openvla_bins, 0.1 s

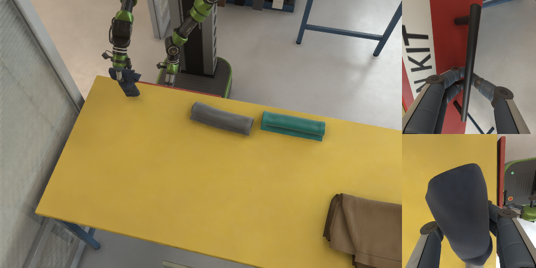R -342 -251 1729, 0 54 84, 28 -81 52, 2, tips 0 -9 144, 12 10 146, -12 11 146. L -163 -228 2002, -16 97 20, 17 -17 97, 0, tips 0 3 144, 12 -3 144, -12 -2 146. Base. Camera 2328, -3 -47 -88

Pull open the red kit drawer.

128 128 128 128 128 128 0 128 128 128 128 128 128 128 128 128 128 126 129 129 128 128 0 128 128 128 128 128 128 128 128 128 128 128 128
